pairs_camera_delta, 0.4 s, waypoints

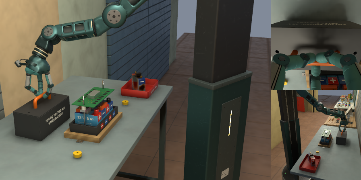R -381 17 1451, 0 94 34, 76 -23 61, 8, tips 0 -9 147, 8 4 147, -17 10 152. Base. Camera 1450, 0 -94 -35

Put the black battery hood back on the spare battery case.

position x=+21 y=-56 z=-10 grip=-3 thumb thumb_x=+0 thumb_y=+12 thumb_z=-8 index index_x=-20 index_y=-12 index_z=-17 middle middle_x=+32 middle_y=-18 middle_z=-25 | base forward=+0 left=+0 turn_left=+0.0
